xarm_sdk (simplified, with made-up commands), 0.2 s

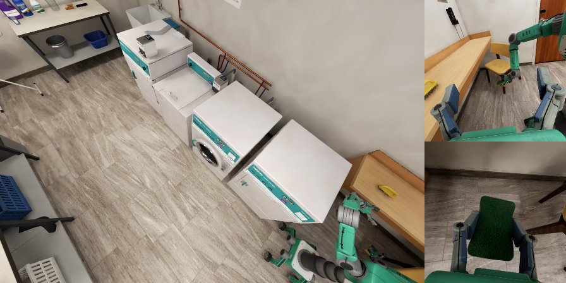R 479 -383 645, 72 -25 -64, -33 -94 0, 53. L 441 185 1181, 3 -99 -15, -100 -3 2, 116. Base. Camera -415 1292 2276, 40 20 -90, 63 -77 11
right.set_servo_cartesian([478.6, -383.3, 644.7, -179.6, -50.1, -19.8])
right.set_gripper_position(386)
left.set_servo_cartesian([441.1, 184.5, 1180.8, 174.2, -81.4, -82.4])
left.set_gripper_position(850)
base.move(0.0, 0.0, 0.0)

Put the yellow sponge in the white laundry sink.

right.set_servo_cartesian([478.6, -382.9, 645.0, -179.7, -50.2, -19.7])
right.set_gripper_position(380)
left.set_servo_cartesian([441.0, 185.5, 1180.7, 174.1, -81.6, -82.4])
base.move(-48.4, 43.0, 1.9)
